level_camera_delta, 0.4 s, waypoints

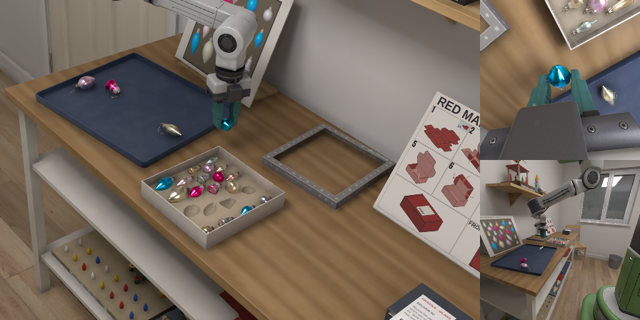R 49 989 1528, 0 100 0, -91 0 -41, 31. Base. Camera 1087, 5 59 81, 100 -9 0

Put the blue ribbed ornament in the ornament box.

R531500422500576500498 B500500500
